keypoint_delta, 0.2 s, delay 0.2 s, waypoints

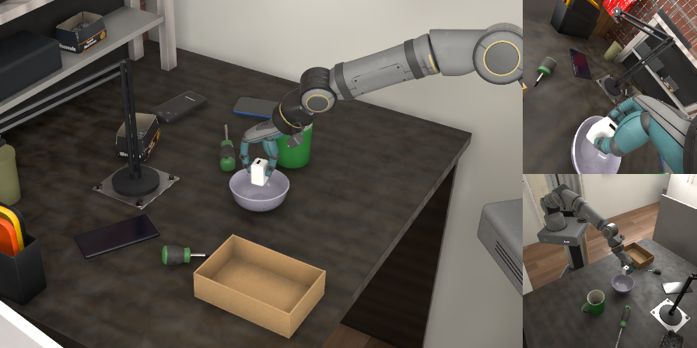R 6 852 1255, 0 100 -1, -91 0 41, 22, tips 13 20 105, 17 55 105, 3 55 105. Camera 963, 1 57 82, 100 -1 0

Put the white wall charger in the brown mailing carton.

R503494343490500520511499481t501512497i500492498m500495498
